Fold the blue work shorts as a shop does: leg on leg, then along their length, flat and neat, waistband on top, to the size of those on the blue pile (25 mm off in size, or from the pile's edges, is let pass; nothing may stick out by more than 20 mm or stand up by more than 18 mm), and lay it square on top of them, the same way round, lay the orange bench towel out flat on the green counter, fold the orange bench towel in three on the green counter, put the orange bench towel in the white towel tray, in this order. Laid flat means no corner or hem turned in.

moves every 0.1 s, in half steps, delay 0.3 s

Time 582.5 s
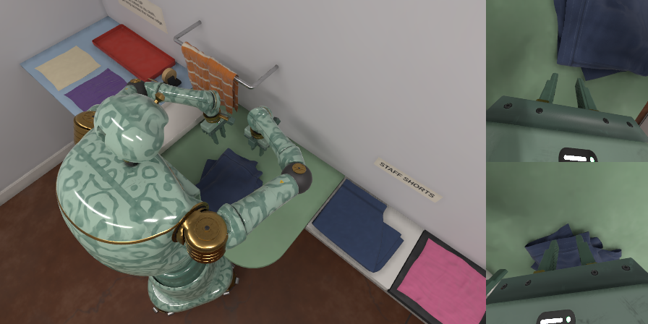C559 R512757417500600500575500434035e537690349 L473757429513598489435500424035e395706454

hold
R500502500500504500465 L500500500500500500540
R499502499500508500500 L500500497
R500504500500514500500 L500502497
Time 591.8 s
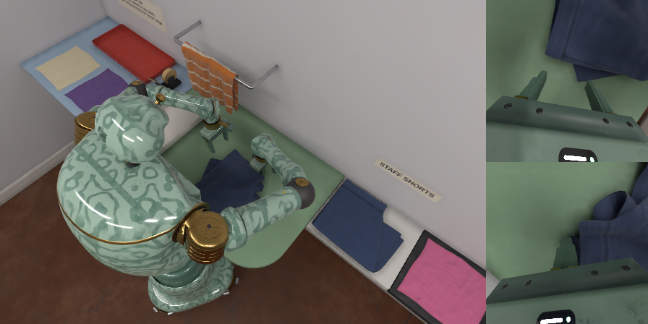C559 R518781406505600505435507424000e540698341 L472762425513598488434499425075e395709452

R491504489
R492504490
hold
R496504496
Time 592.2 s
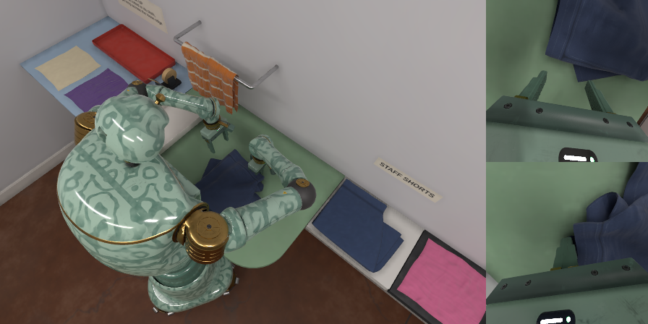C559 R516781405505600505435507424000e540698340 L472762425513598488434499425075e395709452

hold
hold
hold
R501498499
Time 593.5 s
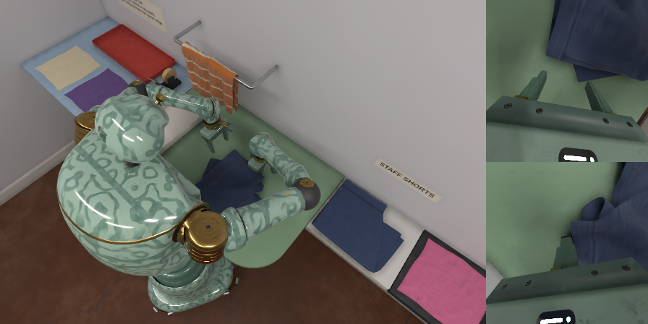C559 R517773403503600506435506424000e544693336 L472762425513598488434499425075e395709452

R510498468500500506500
R505500464500500506500
R503502464500500506500
R500502467500500506500
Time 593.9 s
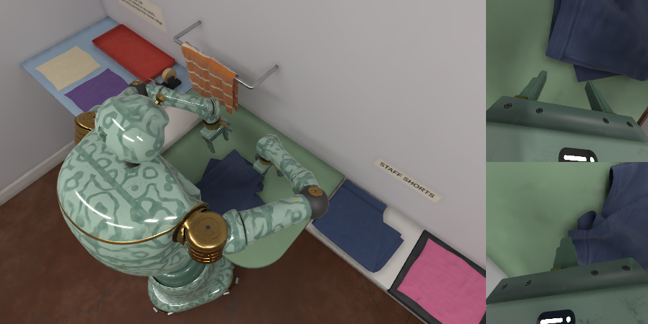C559 R520770397498600506435503424000e548692328 L472762425513598488434499425075e395709452

R499502475
R501500482500500503500
hold
R500500497
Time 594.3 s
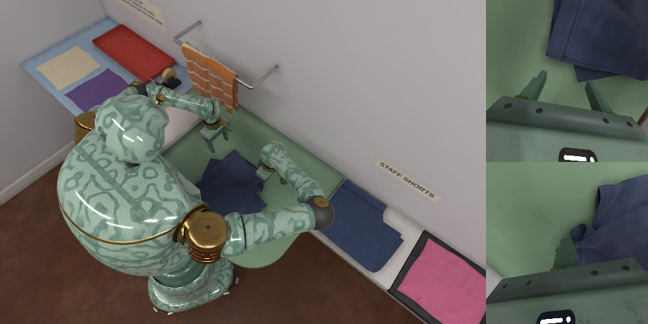C559 R521770389494600507435501424000e550692321 L473762425513598488434499425075e395709452

hold
hold
R494498503499500501540 L503502497501500501485
R490498508499500501540 L506504497
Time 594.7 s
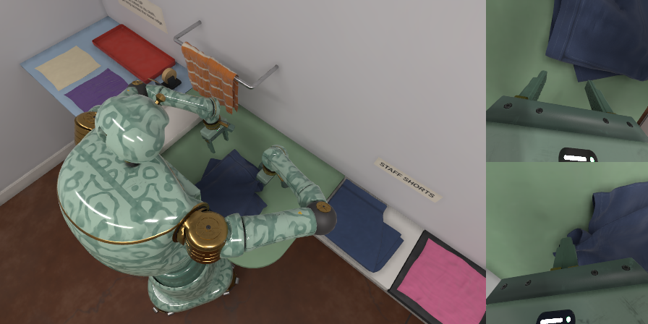C559 R521771388493600507435500424000e550692320 L473762425513598488434499425075e395709452

R486498512497500500540 L510506495501500501500
R484498515496500502500 L514510491502500504500
R478498518494500503500 L515514489503500506500
R476498521493500502500 L516516488502500507500
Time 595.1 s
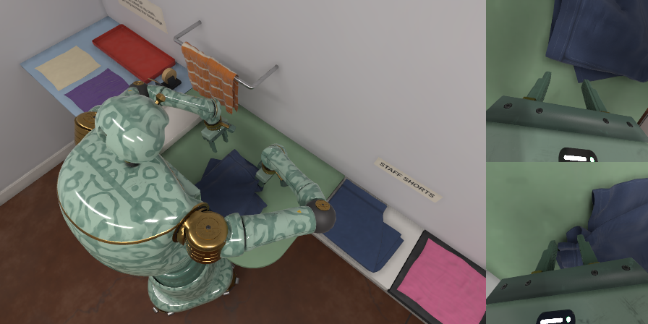C559 R519770389492600505435499424051e549692322 L474763424512599489434499425060e397709452

R474498522493500502500 L518514489502500507500
R474498522494500503500 L519514488503500506500
R477498520494500503500 L516514488503500506500
R480498517496500502500 L514510491
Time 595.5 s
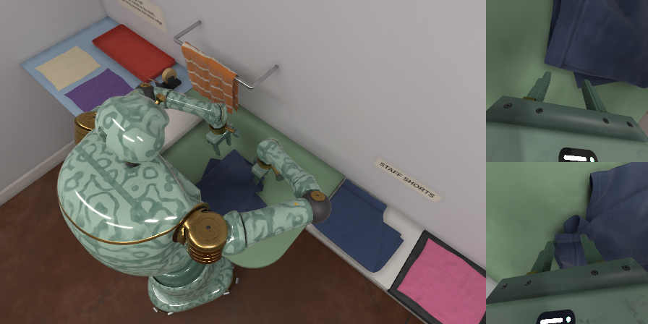C559 R514770394490600500435494425051e547692330 L477766422507599490434497425060e404710450

R485498513497500500500 L511508494501500501500
R490500508497500500500 L507506495501500501500
R494500503 L503502497
hold
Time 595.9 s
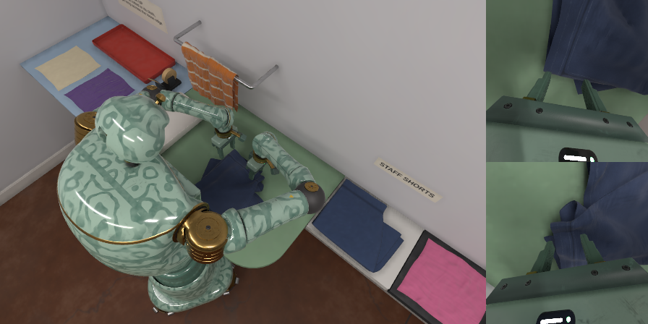C559 R510770398489599497435490425051e544692336 L481769420504600492434496425060e409711448

L501498499500500500500
hold
L499500499
hold
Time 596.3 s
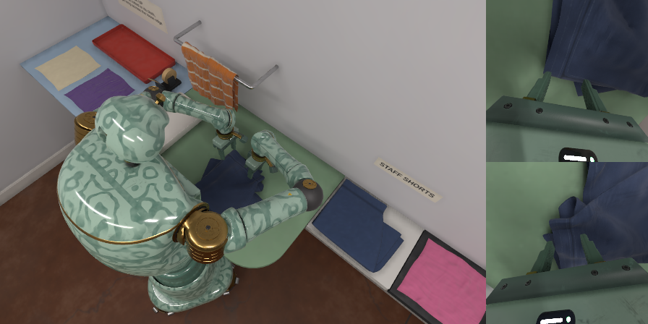C559 R509770398489599496435490425051e543692337 L481769419503600492435496424060e410711447

R500502500 L500502500
R501506501 L501506501
R500510503 L504510501501500501500
R502512504 L506514503
R502516504499498499500 L504516501
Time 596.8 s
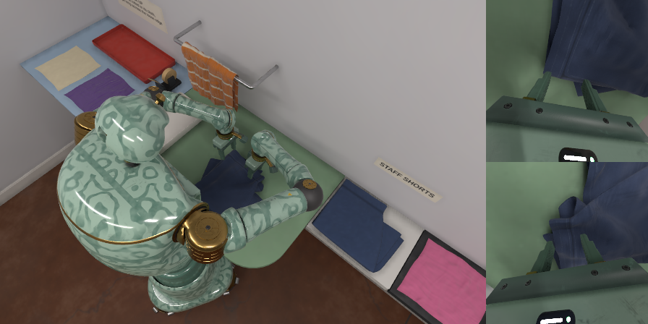C559 R509771398489599496435490425051e543693337 L481770420503600493435496424060e410711447

R503518506 L504518501501500501500
R503520506 L503520503
R504520504 L503520503
R504518504 L501518501
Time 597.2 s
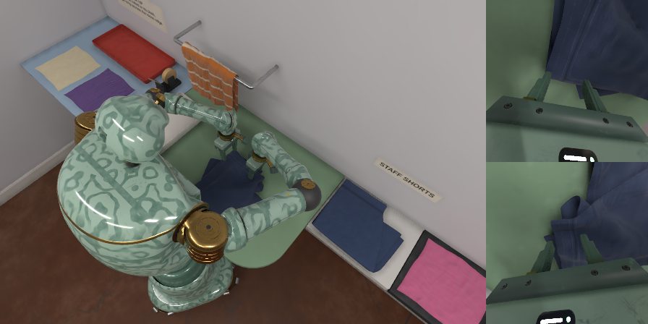C559 R510774399489599495436489424051e542695339 L483773420502600493435496424060e412713446

R502514504 L501514501500500500500
R501510501 L500510500
R501508501 L500506500
L500504500
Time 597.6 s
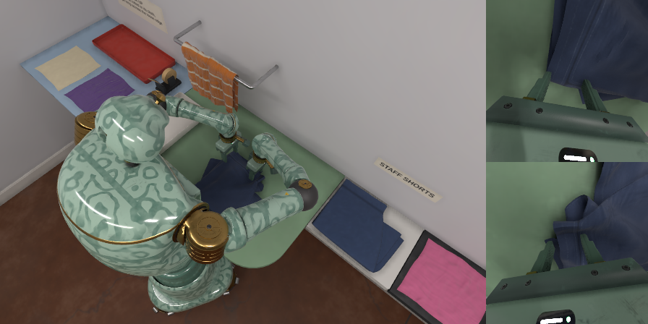C559 R511778400489599495435489424051e541698339 L483777421502600494435496424060e412715444

hold
hold
hold
hold
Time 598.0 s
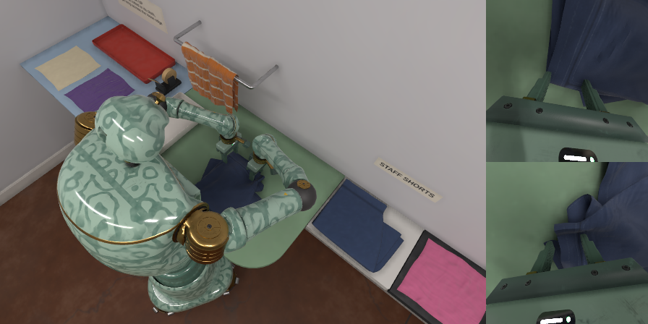C559 R511780401489599495436489424051e540698340 L483779421502600494435496424060e412715444

R500502500 L499502499
R500504500 L499504499
L500506500
R500502500 L500506500
R500504500 L500504500
L500504500
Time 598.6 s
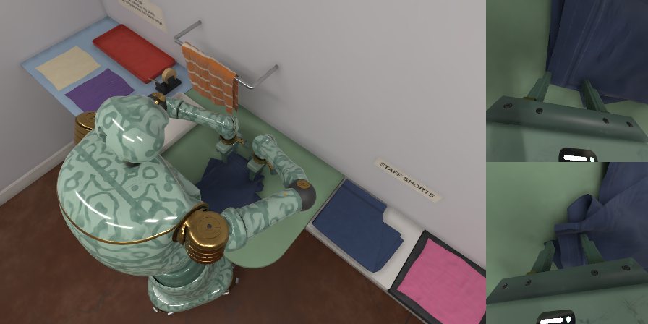C559 R511780401489599495435489424051e540699340 L483780421502600494435496424060e412716444

R501504499 L500504500
L499504499
L499504499
R500506500 L500504500
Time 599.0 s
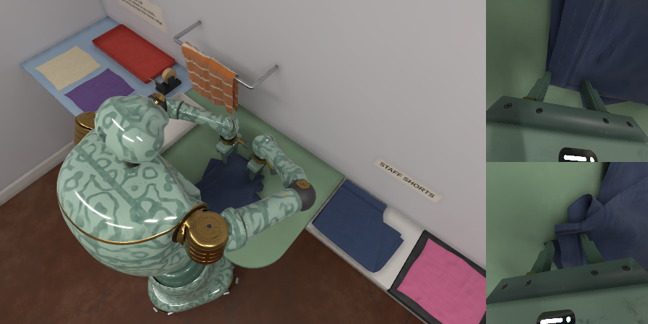C559 R511780401489599495435489424051e540699340 L483781421502600494435496424060e412716443

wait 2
R501504499499500499500
L500504500500500500500
R501506499 L500504500499500501500
hold
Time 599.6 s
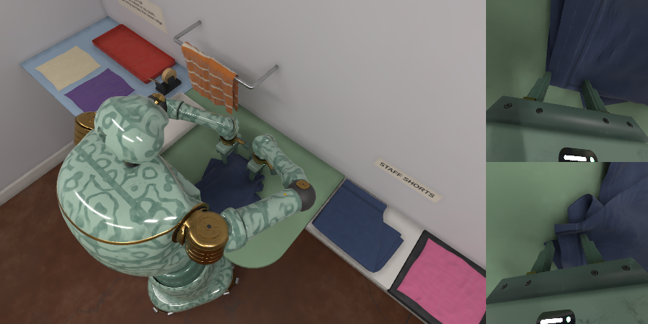C559 R511780401489599495435489424051e540699340 L483781421501600494435496424060e412716443

L500504500497500503500
L500506500497500503500
L500506500496500502500
L500504500496500502500
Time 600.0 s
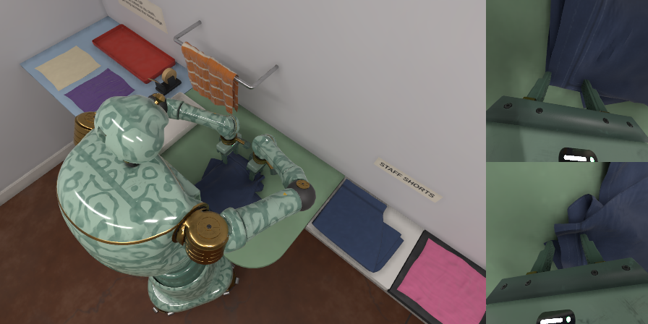C559 R511780401489599495435489424051e540699340 L483781421500600492435494424060e413716443

L500504500497500503500
hold
hold
R500506500500502500497 L499506499499500501497
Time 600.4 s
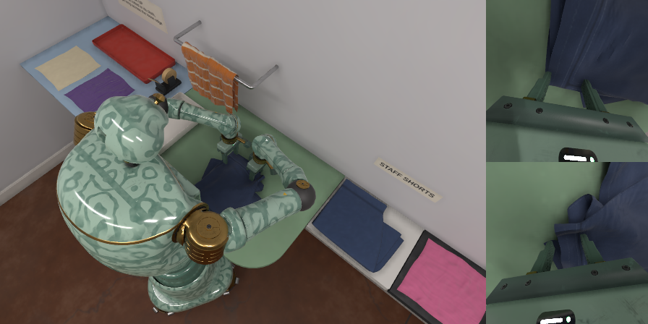C559 R511780401489599495435489424051e540699340 L483781421498599490435491425059e414716443

hold
R501506499500500500497 L499504499500500500497
L499506499
R500504497499500501497 L500506500499500501497
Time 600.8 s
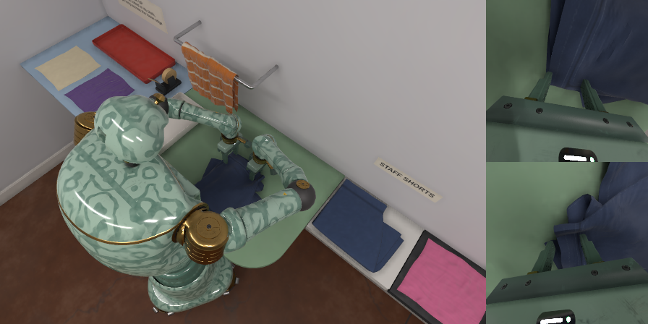C559 R511780401489599496435490425049e540699340 L483781421498599490435491424057e414716443

hold
R501506499497500500497 L499506499499500501497
hold
R501506499497500500497 L497504500496500502497
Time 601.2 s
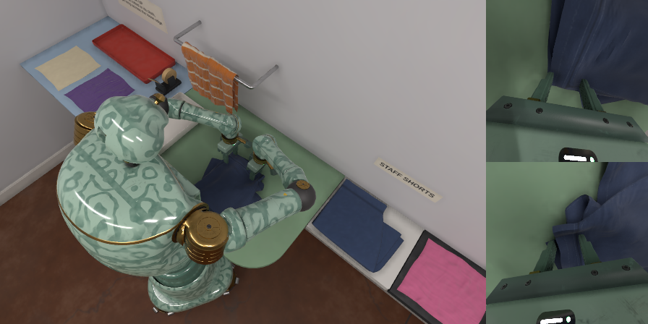C559 R511780401488599495435489425044e540699340 L483781421498599490435491424051e414716443

hold
R501506499499500501497 L499506499499500501497
hold
R501506499497500500497 L499506499497500503497
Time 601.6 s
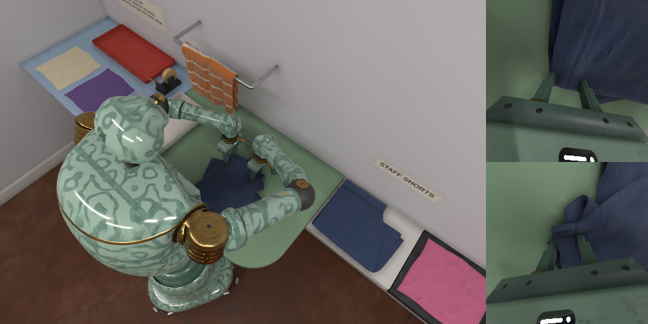C559 R511780401488599494435487425040e540699340 L483781421497599488435489424046e414716443

hold
R499506499499500501497 L497506500497500503497
R499506499499500501500
R500506497496500502497 L499506499499500501497
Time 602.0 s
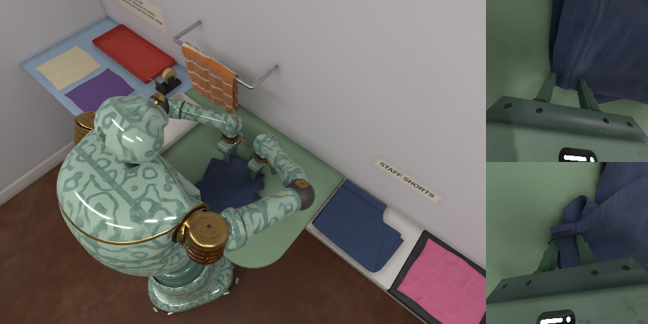C559 R511780401487599493435486425036e539699340 L483781421497599488436488424041e414716442

L499506499497500503500
R500506500497500500497 L499506499497500503497
R500506500499500501500
R500506497499500501497 L497506497497500503497
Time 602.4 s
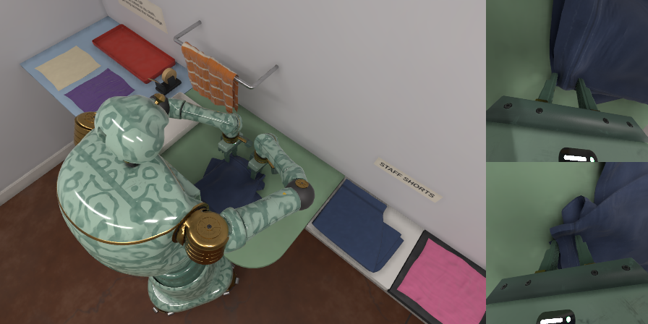C559 R511780401486599492435484425032e539699341 L483781421496599487436487424037e415716442

hold
R500506500497500500497 L499506499497500503497
hold
R500506497500500500500
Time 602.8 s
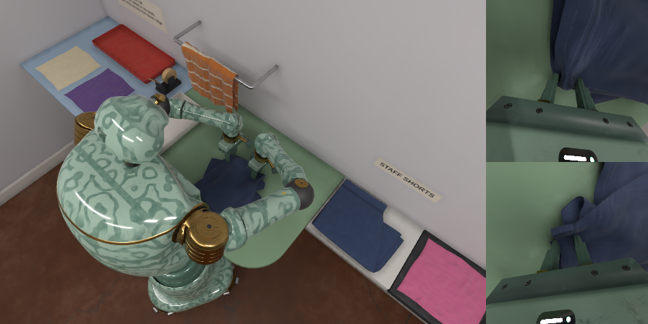C559 R511780401485598491435483426028e539699341 L483781421495599486436486425033e415716442

R500506497
hold
R500506500499500499497 L497506500499500501497
R500506500497498500500 L499506499496502502500
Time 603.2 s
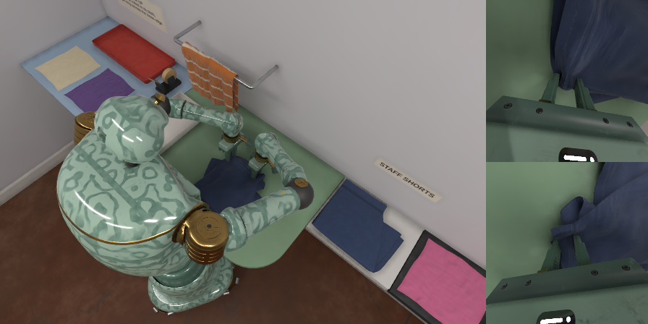C559 R511780401485598491435483426026e539699341 L484781421494599485436485425031e416715442

R500506497497498503497 L499506499496502502497
R500504497497498503500 L497506497497502503500
R501504499496500502497 L496506499496500504497
R500506500496500502500 L497506500
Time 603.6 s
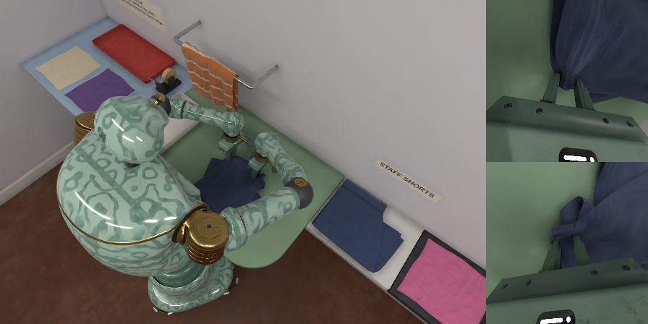C559 R511780401484598489436481425024e539700342 L484781421494598484436484425027e416715442

R500506500494500503497 L497504500497500503497
R500506500494500503500 L497506500496500504500
R499504499497500503497 L499506499496500504497
R499506499499500501500
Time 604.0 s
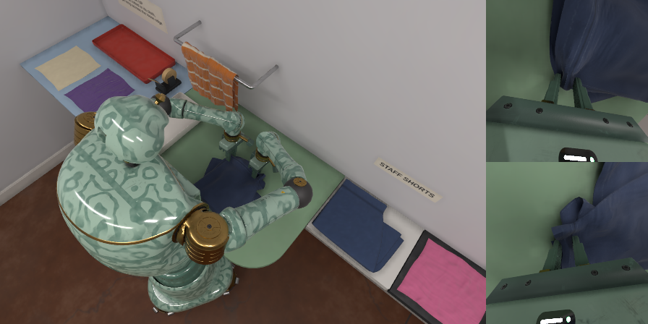C559 R511780401482597487437478426021e538700343 L483781421492598482436481426024e416715442

R499506499499500501497 L497506500499500501497
R499504499497500500497 L497504500
R499504499499500499497 L497504500500500500497
R499506499500500500497 L497506500
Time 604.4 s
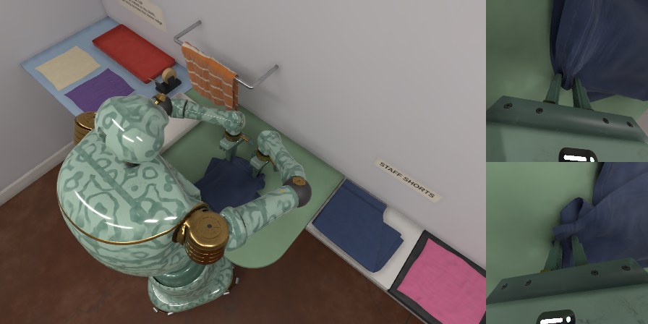C559 R511780401480597485437476426019e537700343 L483781421490598480436479426021e417715442

R500506497500500500497 L497506500499500501497
R499504499500500500497
R499504499500500500497 L497506500500500500497
R499506499500500500497 L497504500500500500497
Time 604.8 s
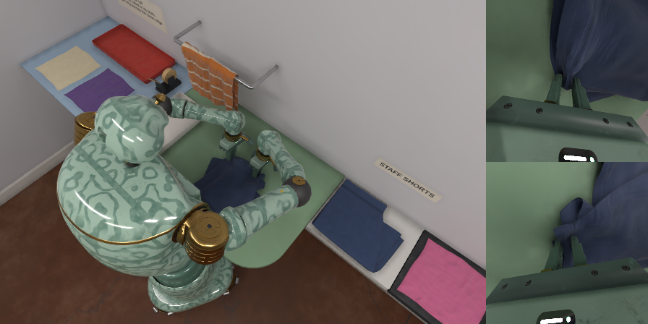C559 R511780401480597485437476426018e537700343 L483781421490598480436479426020e417715442

R499506499500500500497 L497504500500500500497
L500506500500500500497
R499504499499500499497 L499506501501500501497
R499504499499500499497 L497506500501502501497
R499504499500500500497 L497506500499502501497
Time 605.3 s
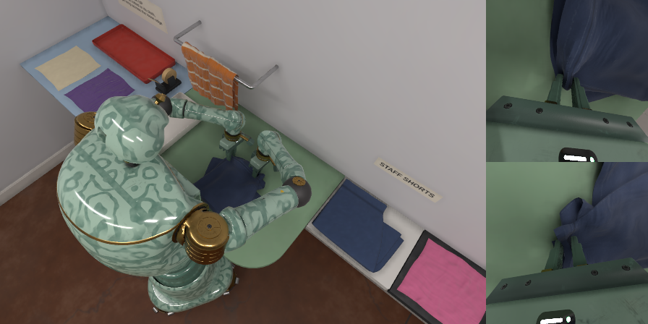C559 R511780401480597485437476426017e537700343 L483781421491598480436479426018e417715442

R499504499500500500497 L497506500499500501497
R500506500500500500497 L497506500500500500497
R500504500500500500497 L497506500500500500497
R499504499500500500497 L497506500500500500497
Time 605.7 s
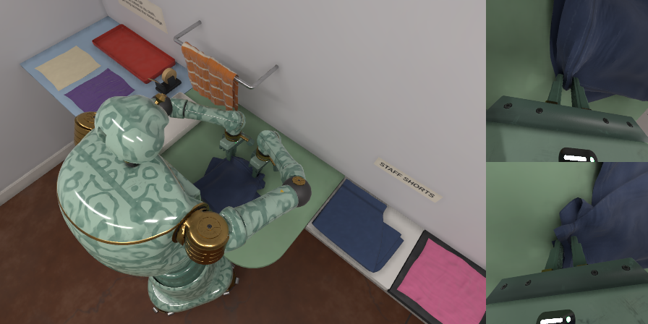C559 R511780401481597485437476426017e537700343 L483781421490597480436478426017e417715442

R499506499500500500492 L499506501501500501492
R499504499500500500492 L497506500501500501492
R501504499499500499493 L497506500500500500493
R501506499499500499493 L499506501500500500493
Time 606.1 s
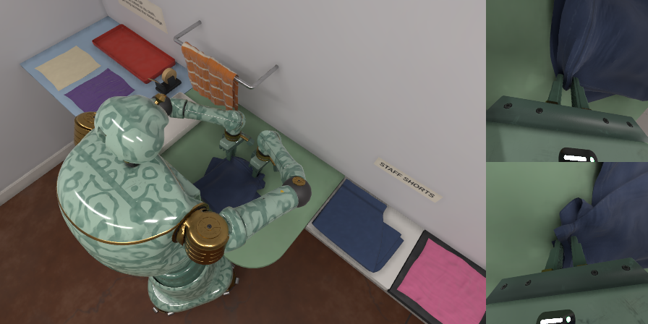C559 R511780401480597485437476426014e537700343 L483781421491597480436479426014e417715442

R500506500500500500493 L499506501500500500494
L499506501501500501494
L499506501501500501494
hold
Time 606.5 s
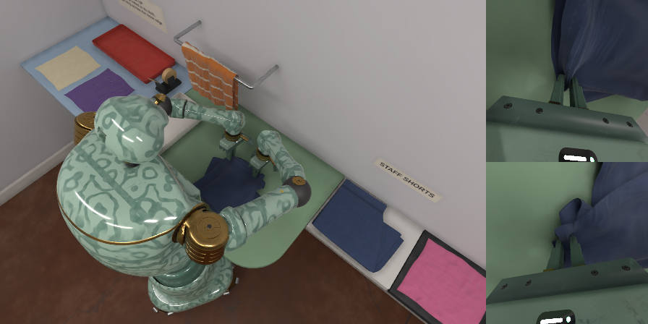C559 R511780401480597485437476426013e537700343 L483781421491597480436478426012e417715442

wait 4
R500502497500500497500 L500502500501500499500
R500498497501500496500 L499496499504500498500
R497490497505500494500 L499488499506500497500
R496484496507500493500 L499482499507500495500
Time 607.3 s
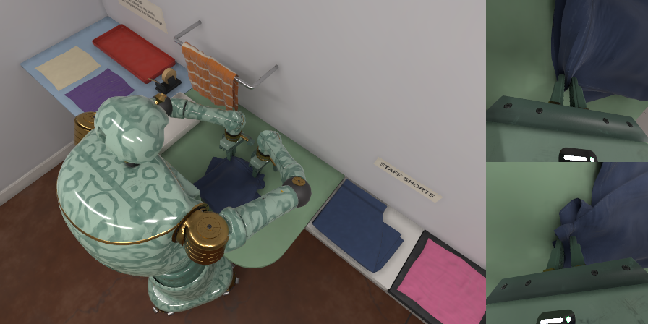C559 R511780401480597485437475426013e538700343 L483781421490597480436478426011e417715442

R494478495507500493500 L497476497507500495500
R494476495508500494500 L497472497508500494500
R493474493508500494500 L496472496508500494500
R494472492505500494500 L494472495507500495500
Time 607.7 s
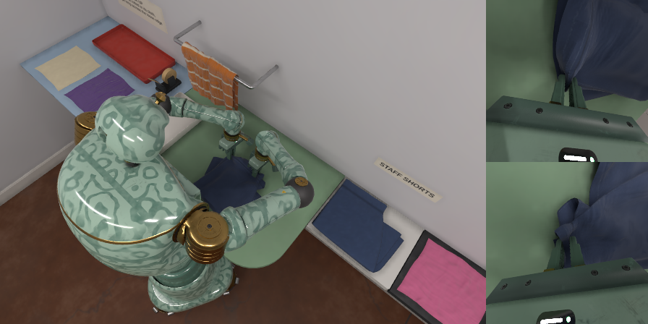C559 R511777400484598489436481426012e540697341 L483778420493598484436483425010e415713444

R494474492504500496500 L495472493506500497500
R492474490504500496500 L495472493504500496500
R492474490507500495500 L495472493504500496500
R490474491507500495500 L494472492505500494500
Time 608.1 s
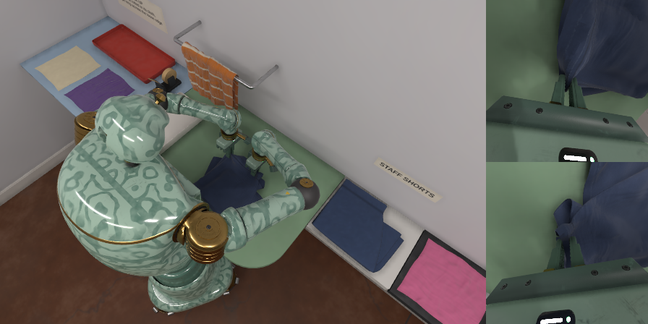C559 R509772399489599494435488425012e543693338 L482771419497599489435490425010e414710446

R491472489505500494500 L492474490507500495500
R491474489504500496500 L492476490506500497500
R491476489504500496500 L492478490504500496500
R492480490504498496500 L494480492504500496500
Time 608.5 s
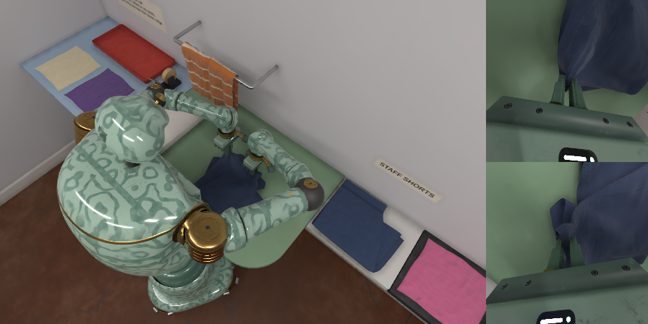C559 R508766397493600499435494425012e545689336 L481766418501600493435495424010e412707448

R494484492 L494484495
R497488494501500499500 L496490496503500500500
R497494497 L498494496
hold
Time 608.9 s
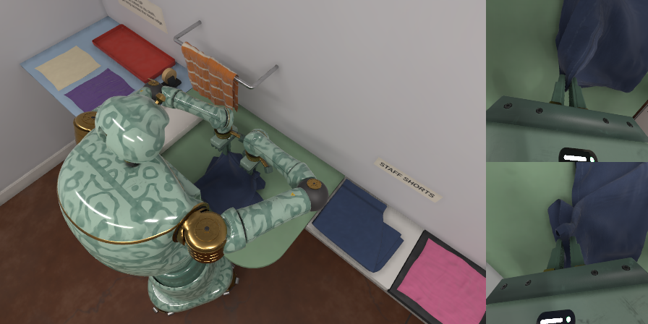C559 R506761395496600502435499424012e546686335 L480761416504600496435499424010e411705450

hold
hold
R498492496503500500500 L497492497
R495484493 L494484495501500499500
